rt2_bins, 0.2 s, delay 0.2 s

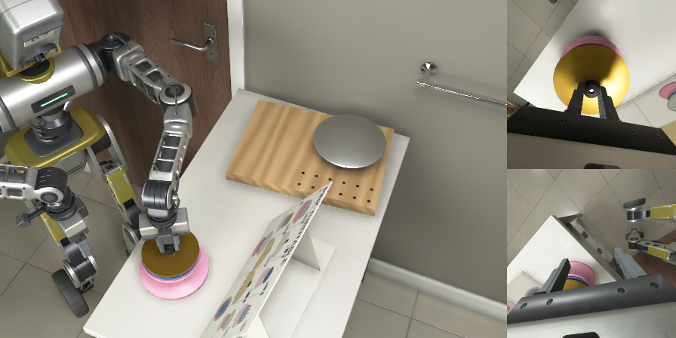R 441 -141 172, 1 1 -100, -100 0 -1, 82. L 558 33 113, 0 0 -100, 50 87 0, 25. Base. Camera 1268 -266 1307, -50 40 -77, 63 78 -1

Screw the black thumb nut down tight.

0 128 128 128 128 128 128 65 128 128 128 128 128 185 169 128 128 128
